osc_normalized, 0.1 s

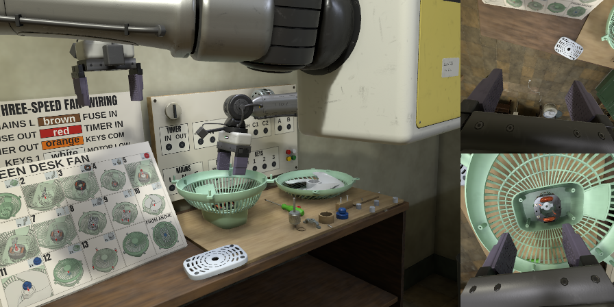R 527 -61 170, 2 20 -98, 100 -7 1, 69. L 416 306 402, 0 0 -100, 0 -100 0, 94. Base. Camera -314 591 431, 77 -60 -20, -62 -78 -6

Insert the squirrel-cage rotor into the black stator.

[-0.122, -0.067, 0.040, -0.059, 0.009, -0.001, -0.36, 0.000, 0.000, 0.000, 0.000, 0.000, 0.000, -1.00, 0.000, 0.000, 0.000]
